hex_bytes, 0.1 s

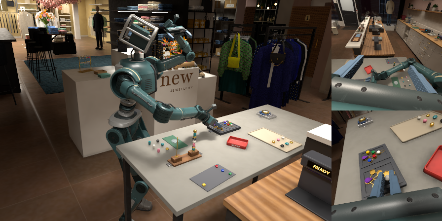R 359 644 1407, 77 55 32, 39 0 -92, 13. L 103 132 1568, 38 29 -88, -92 13 -36, 110. Base. Camera 697, 1 37 93, 100 -3 0

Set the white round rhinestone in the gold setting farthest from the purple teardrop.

7FB7FB803800800800E80800800800800800800000800800800
